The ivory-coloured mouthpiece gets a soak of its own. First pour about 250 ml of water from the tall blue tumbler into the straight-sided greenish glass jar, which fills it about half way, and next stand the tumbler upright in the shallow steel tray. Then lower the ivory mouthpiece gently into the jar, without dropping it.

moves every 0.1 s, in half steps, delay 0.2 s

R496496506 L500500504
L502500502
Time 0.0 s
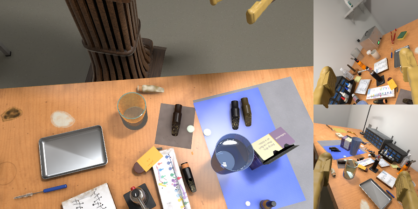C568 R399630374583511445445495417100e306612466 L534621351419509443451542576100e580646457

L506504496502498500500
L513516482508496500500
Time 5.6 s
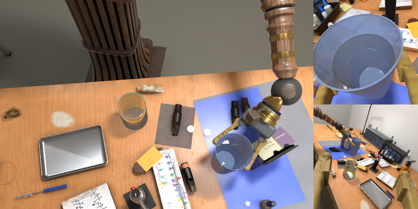C568 R399630374583511445445495417100e305612466 L544694290440550438428500569086e565638398

L498458508
L498436506
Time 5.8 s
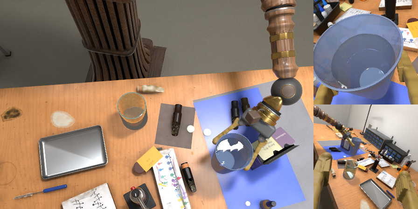C568 R399630374583511445445495417100e305612466 L544694290440551438428499569086e565638398

L496422508
L486420510498502502500e485482482
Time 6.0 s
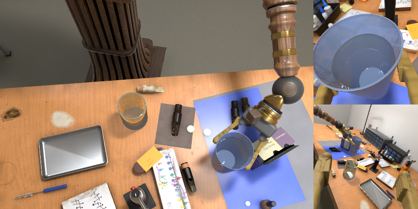C568 R399630374583511445445495417100e306612466 L544691290440551438428499569086e565636399

L472428513498506502500e485486480
L449448518498512500500e483494471
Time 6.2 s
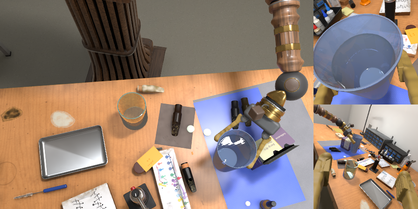C568 R399630374583511445445495417100e306612466 L544685290440551438428499569086e567634400

L427464520498518500500
L407480523498522500500
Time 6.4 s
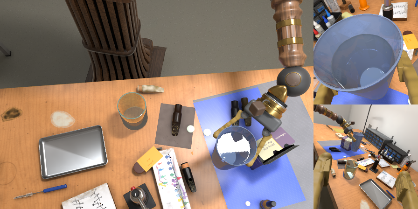C568 R399630374583511445445495417100e305612466 L542680291439550439429499571086e568632402

L397488525500524500500
L391492528500526500500
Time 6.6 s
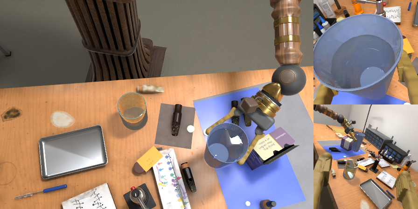C568 R399630374583511445445495417100e305612466 L535677292436550442433500574086e568631402

L391492528500526500500
L393494526496524500500
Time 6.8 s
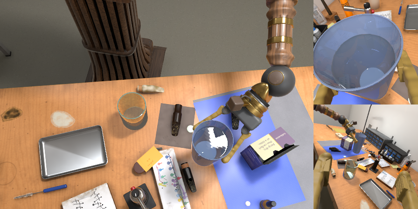C568 R399630374583511445445495417100e305612466 L526677294432550447439500579086e568630401

L397496525494524498500
L405498525488524494500
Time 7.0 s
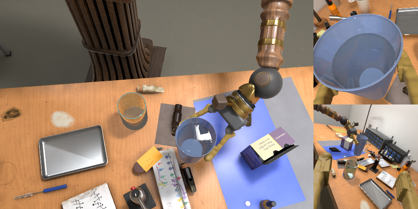C568 R399630374583511445445495417100e305612466 L517677296428550453445500584086e566629400

L411500523484522493500
L419502523480520489500e467514459
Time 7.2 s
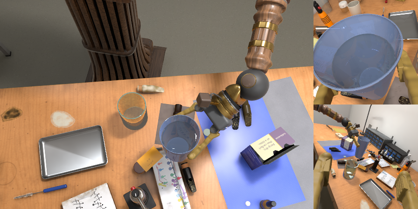C568 R399630374583511445445495417100e305612466 L507677298425550457451502587086e565629398

L427504520478518489500e467518459
L439502518478514491500e467516459
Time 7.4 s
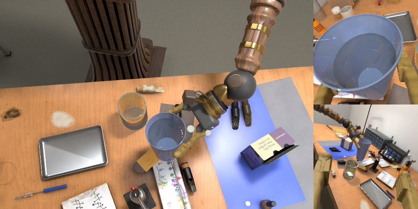C568 R399630374583511445445495417100e305612466 L500678299423549459457508590086e564629396

L450500516480512493500
L468498511486508494500
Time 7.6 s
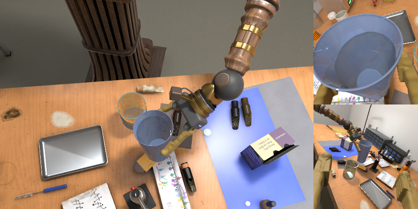C568 R399630374583511445445495417100e306612466 L493679300423550460462515591086e563630395

L482496509
L494494506496502498500
